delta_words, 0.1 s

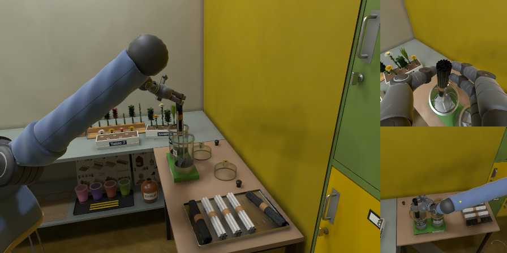R -78 462 1453, 54 53 65, 77 1 -64, 28, tips 0 -26 176, 15 26 178, -15 24 178. Base. Camera 1603, -1 39 92, 100 2 0

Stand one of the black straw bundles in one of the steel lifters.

R down 51 tipaway 0 close 15t500514495i500489497m500491497 B500500500
